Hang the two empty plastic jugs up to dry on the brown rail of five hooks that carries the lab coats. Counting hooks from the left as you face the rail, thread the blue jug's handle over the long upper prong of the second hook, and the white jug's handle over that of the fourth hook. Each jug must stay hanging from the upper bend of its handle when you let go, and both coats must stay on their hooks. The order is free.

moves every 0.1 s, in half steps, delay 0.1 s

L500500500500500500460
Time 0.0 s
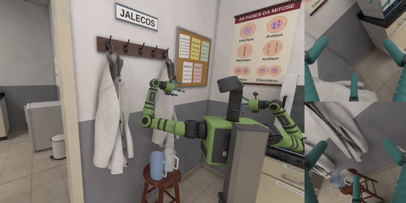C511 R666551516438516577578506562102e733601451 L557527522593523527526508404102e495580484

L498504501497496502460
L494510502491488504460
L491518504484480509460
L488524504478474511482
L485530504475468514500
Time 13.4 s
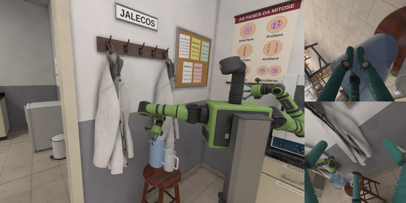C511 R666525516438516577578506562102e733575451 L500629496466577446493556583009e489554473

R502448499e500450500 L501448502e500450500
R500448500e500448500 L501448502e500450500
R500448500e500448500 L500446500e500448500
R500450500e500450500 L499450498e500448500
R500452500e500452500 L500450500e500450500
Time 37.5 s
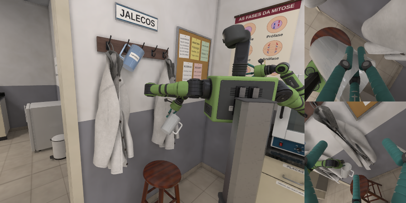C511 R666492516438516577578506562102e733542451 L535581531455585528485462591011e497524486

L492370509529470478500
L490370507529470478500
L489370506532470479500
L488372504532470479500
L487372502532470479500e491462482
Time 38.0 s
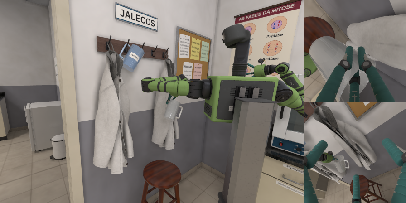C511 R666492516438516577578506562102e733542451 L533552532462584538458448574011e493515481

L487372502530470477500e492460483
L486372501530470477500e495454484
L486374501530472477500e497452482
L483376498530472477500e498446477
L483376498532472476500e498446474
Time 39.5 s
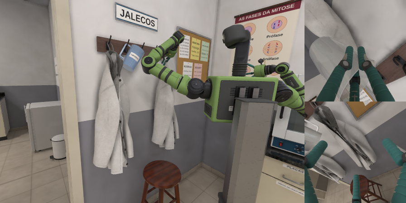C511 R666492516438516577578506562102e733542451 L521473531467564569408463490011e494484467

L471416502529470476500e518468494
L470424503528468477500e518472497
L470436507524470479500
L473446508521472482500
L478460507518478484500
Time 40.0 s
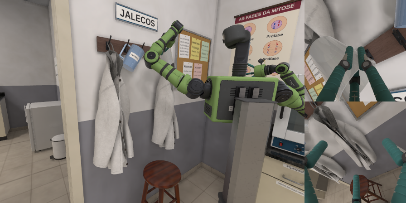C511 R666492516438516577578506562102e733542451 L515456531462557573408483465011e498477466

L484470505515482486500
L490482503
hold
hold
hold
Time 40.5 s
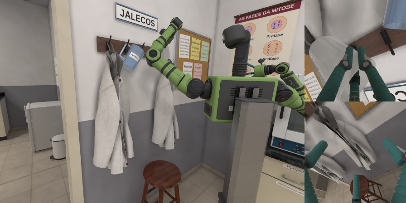C511 R666492516438516577578506562102e733542451 L511449532457553573413496451011e500474467

L501502504500500493500
L501504512499502486500
L503506518499504478500
L502508523499504476500
L502510523498504474500
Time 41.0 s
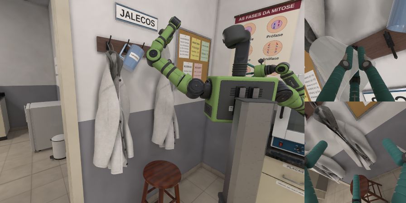C511 R666492516438516577578506562102e733542451 L511450534463557573412504452011e501474467

L502508523498504474500
L504508522498504474500
L503506520499504476500
L503506518499504478500
L502504516500504480500
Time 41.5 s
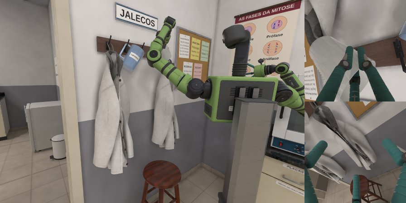C511 R666492516438516577578506562102e733542451 L511452539477565573413520455011e501475470

L501504514498502484500
L498504514498502487500
L495506514497502490500
L491506512498502491500
L488506511497502492500
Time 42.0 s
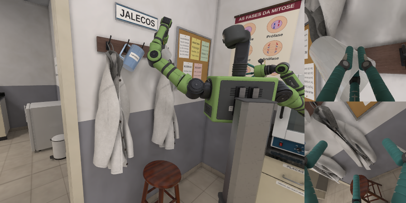C511 R666492516438516577578506562102e733542451 L511453543486568572415528456011e502475472

L484506512495502494500
L483508510495502496500
L480510510
L480510507496502501500e498498497
L479510506494504502500
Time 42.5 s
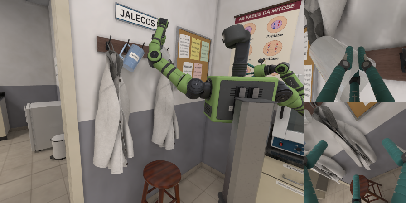C511 R666492516438516577578506562102e733542451 L508455545489571570415530456011e503475473

L480508503493504500500
L483506500493506500500
L484504499490506503500
L484502499489508506500
L483502500488508511500
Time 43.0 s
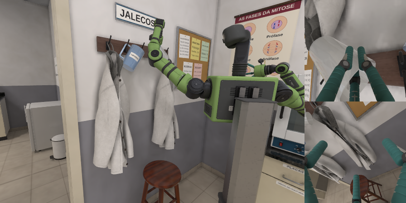C511 R666492516438516577578506562102e733542451 L503456545491575565413526458011e503474473

L480502500491510514500
L478502501490512517500
L477502502492512519500
L475502504493512520500
L475504504494512522500
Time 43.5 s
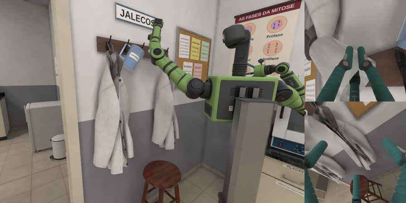C511 R666492516438516577578506562102e733542451 L499457546487579560408512464011e507471474

L476504505497512522500
L476506508498512521500
L476508511501512522500
L476508511503512520500
L477508510503510518500
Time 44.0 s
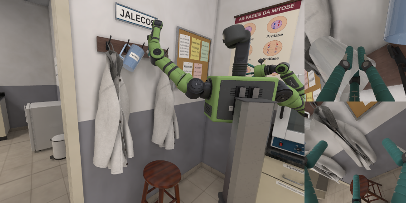C511 R666492516438516577578506562102e733542451 L494459548479578559404495473011e506472475

L482508509504510515500
L486506508502508513500
L489504506503506510500
L492502503
hold
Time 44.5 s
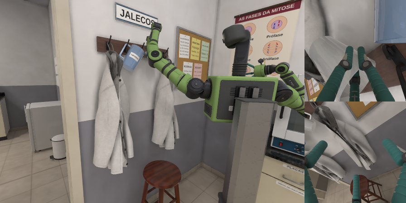C511 R666492516438516577578506562102e733542451 L490460549475574562403485479011e503475474

hold
hold
L500500500500500500534
hold
hold
hold
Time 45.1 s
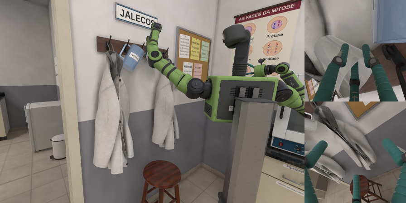C511 R666492516438516577578506562102e733542451 L489460550475574562403485479041e503475474

hold
hold
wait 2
L500484487503500500500
L500468477507500500500
L505452466514500499500
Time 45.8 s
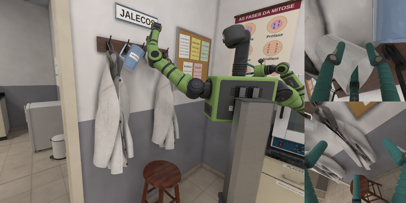C511 R666492516438516577578506562102e733542451 L489459549475573563403485479045e503475474

L510448463516500498500
L520448463518500497500e494490472
L532452466518502497500
L548460467516502495500
L561468464515502496500
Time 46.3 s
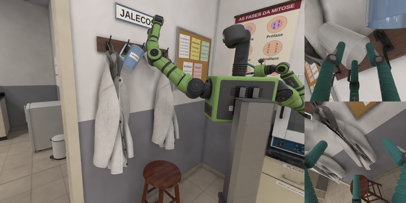C511 R666492516438516577578506562102e733542451 L493448541476565572403489478045e502473469

L574472459512504496500
L584474455512504496500
L586476451509504496500
L581480455508504497500
L568484461506504498500e506486488
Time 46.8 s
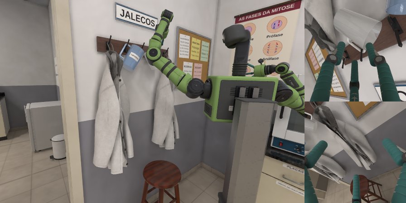C511 R666492516438516577578506562102e733542451 L510442532480559578402494479045e501472466

L553490470506504498500
L531494482
L514498492
hold
hold
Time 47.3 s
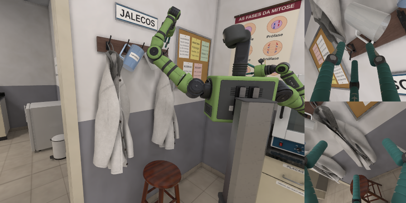C511 R666492516438516577578506562102e733542451 L519440526482556581402496480045e502470464

hold
hold
hold
hold
hold
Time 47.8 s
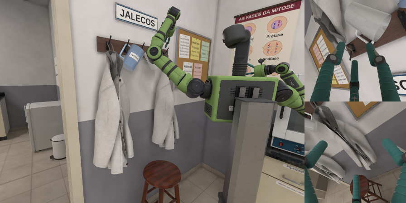C511 R666492516438516577578506562102e733542451 L519440527482556581402496481045e502470464

hold
hold
hold
hold
hold
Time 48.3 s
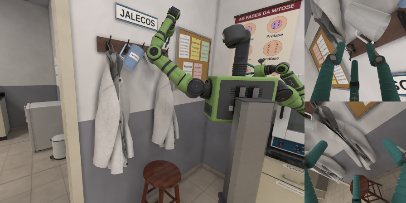C511 R666492516438516577578506562102e733542451 L519440527482557580402496481045e502470464

done
